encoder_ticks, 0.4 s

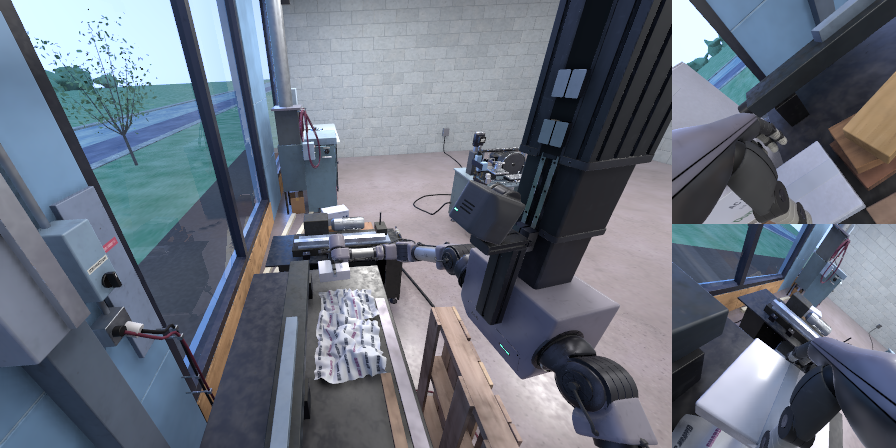R joints 6 62 82 29 -90 87, 390 -734 1009, 1 7 -100, -8 -99 -7, 96, tips 15 -13 122, 26 105 124, 5 105 126, -16 104 123, -39 100 104. L joints 15 53 99 55 -78 0, 514 517 1038, -8 1 -100, -99 13 8, 88, tips 15 5 124, 25 -99 125, 5 -97 125, -15 -98 122, -39 -100 104. Torso joints 516. Base. Camera 605 445 1922, -18 -86 -48, -97 22 -4
2112,2754,2983,2373,1021,3040,96,15,-13,122,26,105,124,5,105,126,-16,104,123,-39,100,104,2222,2651,3178,2677,1158,2052,88,15,5,124,25,-99,125,5,-97,125,-15,-98,122,-39,-100,104,516,0,0,2048

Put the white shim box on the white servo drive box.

2115,2755,2982,2373,1019,3038,89,15,23,124,26,81,128,5,87,126,-16,95,125,-40,101,104,2223,2650,3178,2676,1157,2052,70,15,-6,124,24,-91,125,5,-88,125,-15,-90,122,-38,-93,108,516,0,0,2048
